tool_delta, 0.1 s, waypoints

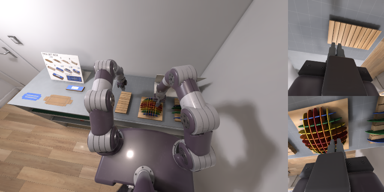R 123 743 401, 0 100 0, 99 0 -14, 9. L -196 731 556, -1 100 1, -15 0 -99, 8. Base. Camera 866, 0 84 55, 100 0 0

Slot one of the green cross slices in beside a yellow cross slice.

R496541490500500462501 L500501500499500500501 B500500500
